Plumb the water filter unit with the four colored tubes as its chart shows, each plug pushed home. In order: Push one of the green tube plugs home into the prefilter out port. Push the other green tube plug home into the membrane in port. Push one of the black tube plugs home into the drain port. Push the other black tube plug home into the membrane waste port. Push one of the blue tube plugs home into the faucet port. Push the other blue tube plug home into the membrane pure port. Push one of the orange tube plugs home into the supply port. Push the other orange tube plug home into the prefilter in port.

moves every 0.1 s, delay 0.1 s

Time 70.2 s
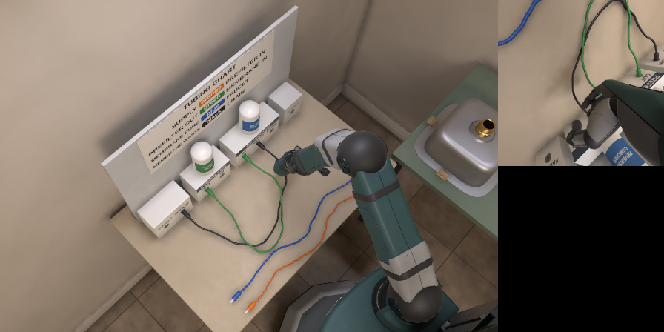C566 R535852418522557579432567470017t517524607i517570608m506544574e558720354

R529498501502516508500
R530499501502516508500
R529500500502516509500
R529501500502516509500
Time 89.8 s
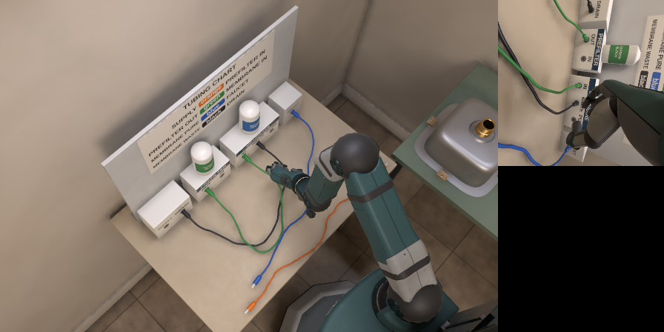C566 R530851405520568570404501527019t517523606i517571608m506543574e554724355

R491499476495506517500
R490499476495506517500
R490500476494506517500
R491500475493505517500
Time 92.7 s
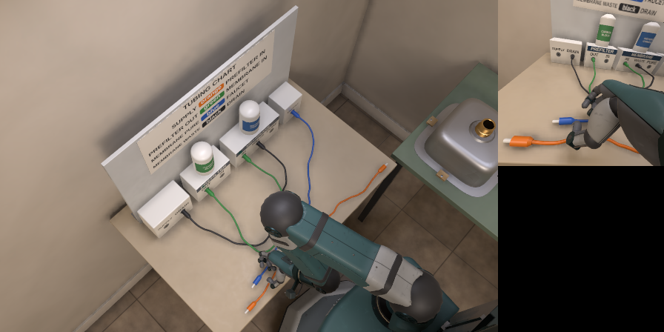C566 R512869326451584477457499590019t517523606i517571608m506543574e518748332

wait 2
R496507498500499500500t500504500i500495500
R492514496500498500500
R490517495500497500500
R491516495500497500500t500502500i500495500
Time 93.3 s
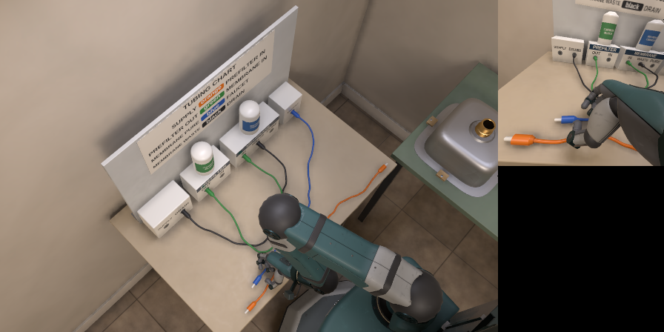C566 R510872325452584476455499589015t517525606i517568608m506543574e516751331

R493514496500498500500t500502500i500495500
R495511497500498500500t500497500i501495500
R497506499i501495500
Ri501495500
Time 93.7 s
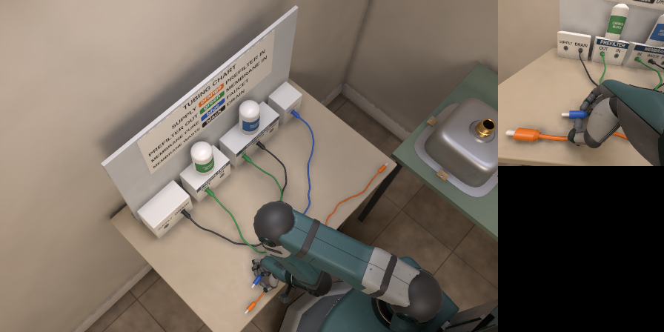C566 R507878323453584475452499588011t517528606i518563608m506543574e514756329

Ri500495500
Ri500495500
Ri500495500
Rt500505499i501495497m500500499
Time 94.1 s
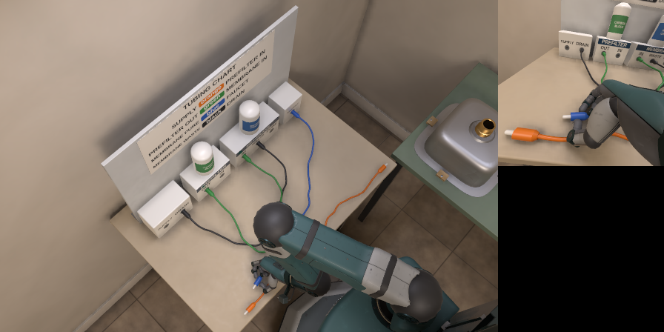C566 R507878323453584474452500588010t518526606i518557608m506543574e514756329

Rt500511497i502490494m500500497
Rt501517494i503487491
Rt501516494i503487492m500500497
Rt500515493i503485491m500500497
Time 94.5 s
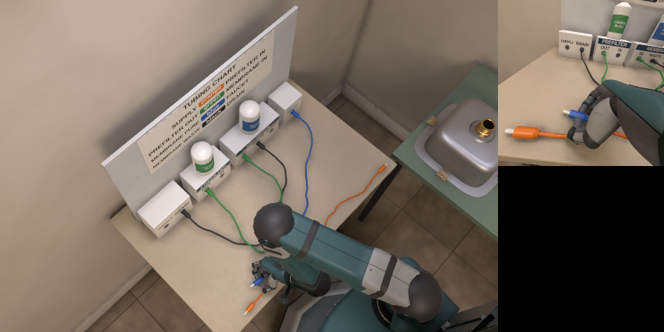C566 R507879322453585474452500587004t519530606i519554607m506544572e514756329

Rt500515492i503484491m500500497
Rt500515492i504483490m500500497
Rm500500497
R500495501499501500500t500515491i504482488m500500497
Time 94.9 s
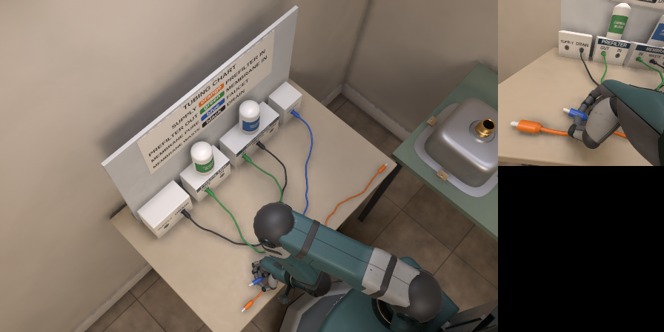C566 R507878323453585475452499588003t520532607i519555609m507544568e514756329

R500483502498502500500
R502473509496505499500t499516491m500500497
R506470519495510498500
R509476530494514498500
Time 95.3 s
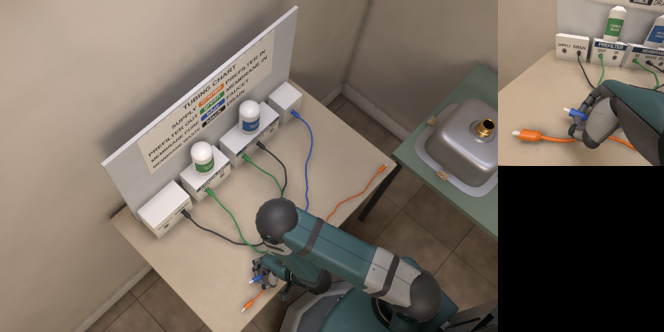C566 R507872324453584474455502589002t520532607i518555609m507544565e516748330

R512487539494517498500m500501499
R513495544494518499500
R514498546494519499500
R515498548494519499500
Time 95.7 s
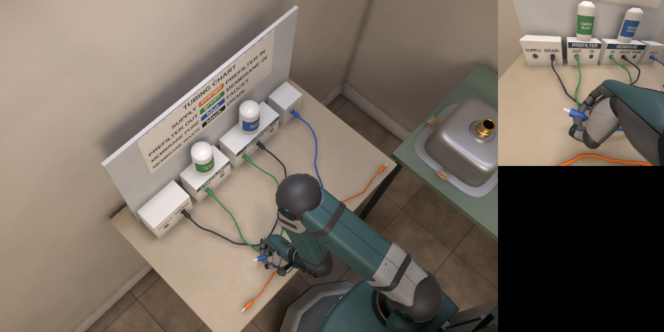C566 R511865340449583478478512597003t519532607i518555609m507544563e527736339

R515498550495518499500
R516499552495518499500
R517499553494518499500
R517498554494518500500
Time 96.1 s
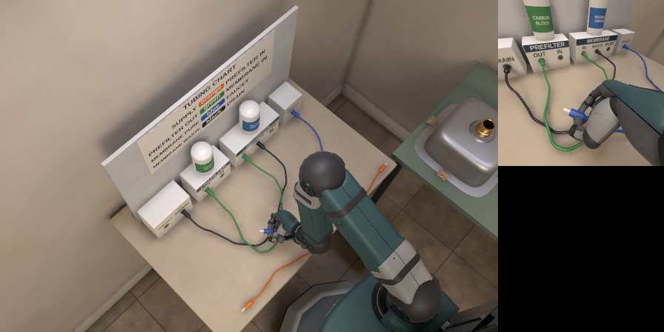C566 R517865360444582485505521598003t519532608i518555609m507545563e540730349

R517498554494517500500
R518498555494516500500
R518498555494516500500
R518498555494516501500
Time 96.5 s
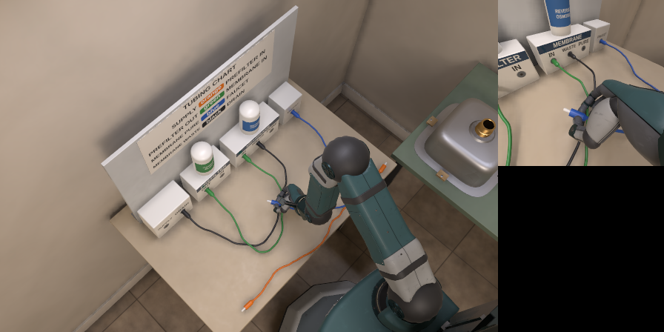C566 R524864383441580492529530591003t519532608i518555609m507545563e551727355

R518498554495515501500
R518498554495514501500
R517499554494513501500
R515501553494512501500
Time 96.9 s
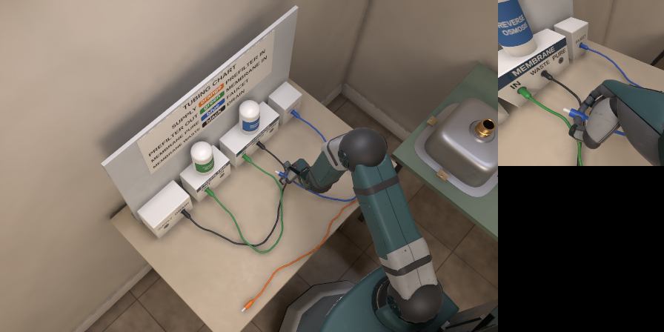C566 R530863407439579499548538579003t519532608i518555609m507545563e560728360

R511504551494511501500
R504508547495510501500
R496513543495508501500
R491513535496505501500
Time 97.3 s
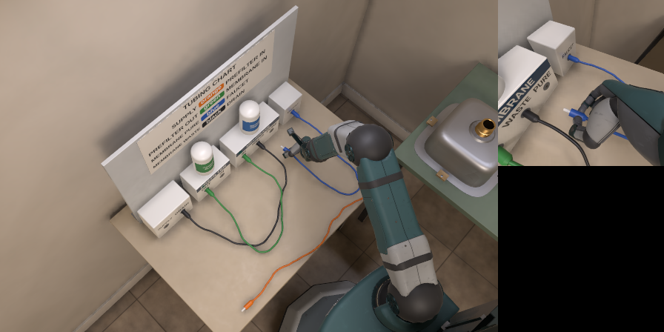C566 R534865428437578502560546566003t519532608i518555609m507545563e565735366

R489508525498502500500
R492502515
R497500506
hold
